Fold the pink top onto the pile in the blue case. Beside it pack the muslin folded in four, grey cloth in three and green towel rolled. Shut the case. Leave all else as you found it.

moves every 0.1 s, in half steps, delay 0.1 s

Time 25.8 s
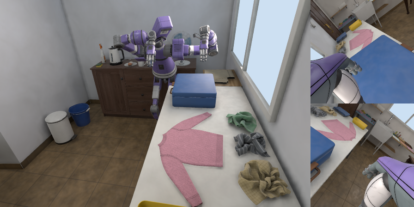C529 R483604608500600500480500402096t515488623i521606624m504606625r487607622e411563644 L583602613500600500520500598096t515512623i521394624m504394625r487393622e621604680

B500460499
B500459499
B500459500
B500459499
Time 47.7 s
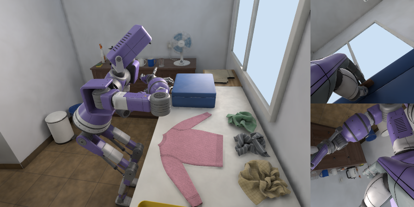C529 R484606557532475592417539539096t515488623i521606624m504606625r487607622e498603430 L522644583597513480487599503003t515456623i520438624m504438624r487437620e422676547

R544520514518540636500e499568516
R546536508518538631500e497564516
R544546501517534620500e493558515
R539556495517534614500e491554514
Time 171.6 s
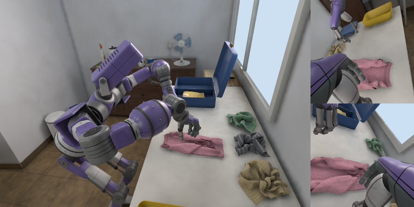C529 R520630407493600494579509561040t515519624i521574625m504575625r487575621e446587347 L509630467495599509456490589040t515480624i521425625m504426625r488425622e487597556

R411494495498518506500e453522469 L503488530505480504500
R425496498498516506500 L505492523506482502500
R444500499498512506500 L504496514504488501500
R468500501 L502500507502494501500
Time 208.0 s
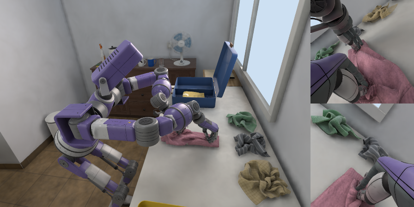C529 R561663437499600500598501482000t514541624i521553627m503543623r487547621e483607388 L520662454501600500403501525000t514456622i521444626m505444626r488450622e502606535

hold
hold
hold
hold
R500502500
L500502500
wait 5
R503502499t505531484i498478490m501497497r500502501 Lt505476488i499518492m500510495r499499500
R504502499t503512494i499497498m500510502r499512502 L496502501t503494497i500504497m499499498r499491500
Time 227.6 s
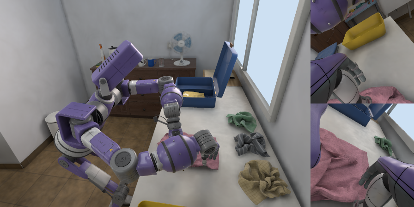C529 R546653393500600499555501584034t515522624i521572625m504572625r488572621e464616356 L510651399500600500485500599034t515478624i521429625m504428625r488428622e507603498

R469434465497516503500 L502436555504480501500e496450547
R463442465497516503500 L502448574504478501500
R459454470497514501500 L500458580504478501500
R458462474497514501500 L503466585504480501500
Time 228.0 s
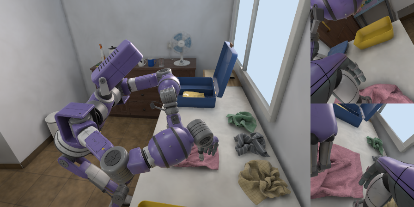C529 R540640386498600498564502577034t515522624i521572625m504572625r488572621e457610350 L510638411499600502471498596034t515478624i521429625m504428625r488428622e506595510

R458464479499514504500 L502470587504482501500e485478575
R456468486499514504500 L504474587504482501500e480478578
R456470493497516503500 L504478589503480503500e476482576
R454472500497516503500 L506480588503482503500
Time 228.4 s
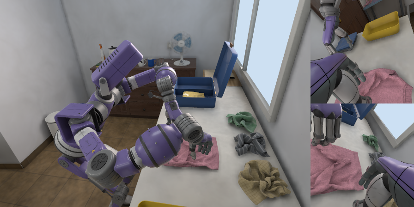C529 R532633383497600497571504571034t515522624i521572625m504572625r488572621e452608346 L511632427499600504459496591034t515478624i521429625m504428625r488428622e503591522

R453474508499518504500 L508482588505484504500
R448476513498518506500e466480483 L509484591505482504500
R443478514496518505500 L508484588505484504500
R440480513496518505500 L509486591505484504500
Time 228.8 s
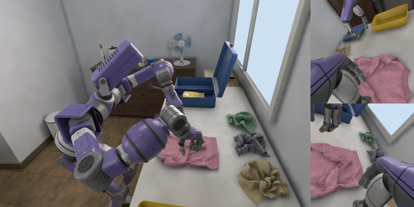C529 R520627384493600496580508560034t515522624i521572625m504572625r488572621e442604341 L512628448495600506446493584034t515478624i521429625m504428625r488428622e496591542

R437484514498518506500 L511490592507484504500
R436486516498518506500 L512492590506484502500
R435490515496518505500 L511494587506486502500e456510560
R443494514497514503500 L508496574505488504500e462508547
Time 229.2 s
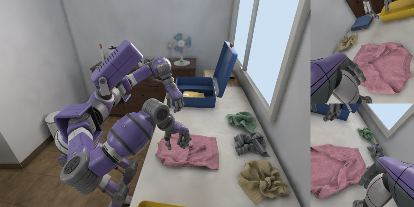C529 R506624387490599494587512548034t515522624i521571625m504572625r488572621e435603338 L514626467493599508437489577034t515478624i521429625m504428625r488428622e487593555

R457498510499510504500 L508498555503490503500e471504531
R475498505 L508500530
L503500511502498501500
hold
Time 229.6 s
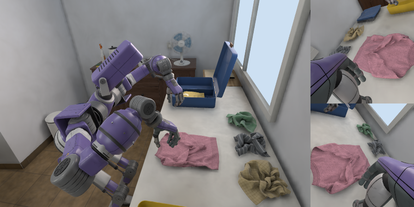C529 R499623389488599494590514542034t515522624i521571625m504572625r488572621e431602337 L516626477491599509433487573034t515478624i521429625m504428625r488428622e483594560

hold
R506502506500508500500t500497500i500503500m500503500r500503500
R512502514501518498500
R519504521499524496500
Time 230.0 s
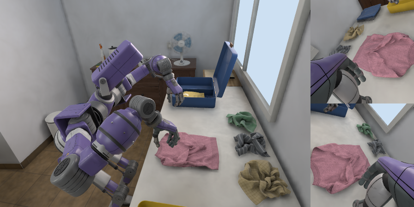C529 R499623390487599495591514539037t515521624i521573625m504573625r488574621e433602337 L516626477490599510433486573034t515478624i521429625m504428625r488428622e483594560

R522506524499528496500
R524508524499530496500e527488513
R524510522499532496500e526484512
R526512523499532496500e531492514
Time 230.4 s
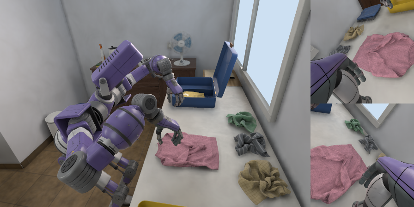C529 R504625394490599497597511519040t515520624i521574625m504575625r488575621e438600340 L516626477490599510433486573034t515478624i521429625m504428625r488428622e483594559

R526514525499530496500e536494518
R528518525499530496500
R528516525499532496500
R528520523499532496500
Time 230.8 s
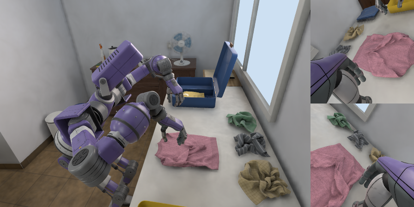C529 R510628400492600498600508497040t515520624i521574625m504575625r488575621e446599344 L516626477490599510433486573034t515478624i521429625m504428625r488428622e483594560

R530522524499532496500
R532524525499530496500
R532524527499530496500
R532526527499530496500
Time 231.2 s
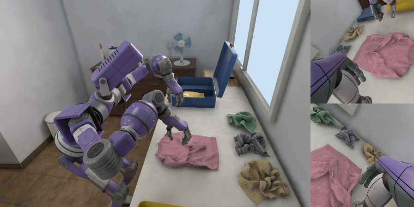C529 R516632405494600499597505474040t515520624i521574625m504575625r488575621e456599350 L516626477490599510433486573034t515478624i521429625m504428625r488428622e483594560

R532526527499530496500
R532526527499532496500e541500536
R532526525499532496500e541498542
R534528525499530496500
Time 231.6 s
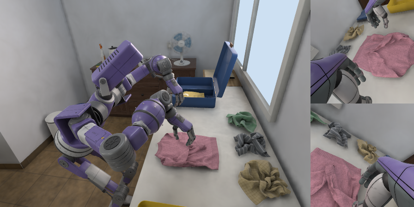C529 R523638410497600500588502453040t515520624i521574625m504575625r488575621e465599358 L516626477490599510433486573034t515478624i521429625m504428625r488428622e483594560

R537530528499530496500
R542534532501532498500
R548536534500530500500
R549542532500530500500e542512566
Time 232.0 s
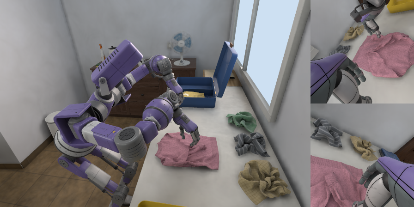C529 R531644416499600501576501435040t515520624i521574625m504575625r488575621e474602370 L516626477490599510433486573034t515478624i521429625m504428625r488428622e483594560

R545548529498530499500e536500566
R529556520499528497500e526510550
R517562512501522498500e517524533
R505562504e508532513
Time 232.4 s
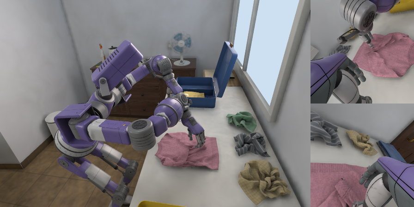C529 R539653421499600500562500422040t515520624i521574625m504575625r488575621e480603380 L516626477490599510433486573034t515478624i521429625m504428625r488428622e483594560

R502550501e505526506
R498532499500500500500
hold
hold
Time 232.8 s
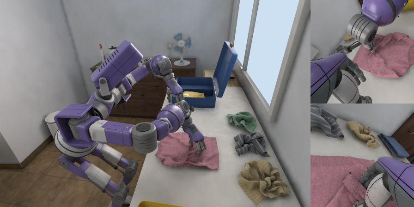C529 R540664422499600500558501419040t515520624i521574625m504575625r488575621e481608381 L516626477490599510433486573034t515478624i521429625m504428625r488428622e483594560

hold
Rt500501500i500499500m500499500
Rt500505500i500495500m500495500r500496500
hold
Ri500495500m500495500r500496500
Rt500503500i500495500m500495500r500496500
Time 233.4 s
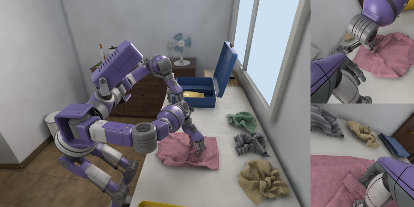C529 R540664422499600500558501419032t515524624i521570625m504570625r488571621e481608381 L516626477490599510433486573034t515478624i521429625m504428625r488428622e483594560

Rt500503500i500495500m500495500r500496500
Rt500503500i500494500m500495500r500496500
Rt500504500i500494500m500495500r500496500
Rt500504500i500494500m500495500r500496500
